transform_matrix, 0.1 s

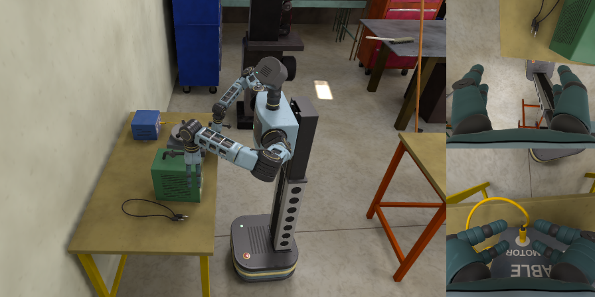R 310 -332 71, 12 -2 -99, 17 99 0, 34, tips 19 -25 109, 19 25 110, -19 25 109, -19 -25 110. L 436 312 382, 0 0 -100, 0 -100 0, 112, tips 19 66 131, 19 -66 131, -19 -66 131, -19 66 131. Base. Camera 402 1248 1268, -7 -77 -63, -100 9 1
right matrix: -0.978 0.169 0.120 0.310 0.168 0.986 -0.018 -0.332 -0.122 0.002 -0.993 0.071; gripper: 0.034; thumb: 0.019 -0.025 0.109; index: 0.019 0.025 0.110; middle: -0.019 0.025 0.109; ring: -0.019 -0.025 0.110
left matrix: 1.000 0.001 -0.002 0.436 0.001 -1.000 -0.001 0.312 -0.002 0.001 -1.000 0.382; gripper: 0.112; thumb: 0.019 0.066 0.131; index: 0.019 -0.066 0.131; middle: -0.019 -0.066 0.131; ring: -0.019 0.066 0.131
base: 0.000 0.000 0.000

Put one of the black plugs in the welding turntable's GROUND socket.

right matrix: -0.994 0.001 0.110 0.297 0.001 1.000 -0.007 -0.358 -0.110 -0.007 -0.994 0.096; middle: -0.019 0.026 0.109; ring: -0.019 -0.026 0.110
left matrix: 1.000 0.001 -0.002 0.436 0.001 -1.000 -0.001 0.312 -0.002 0.001 -1.000 0.383
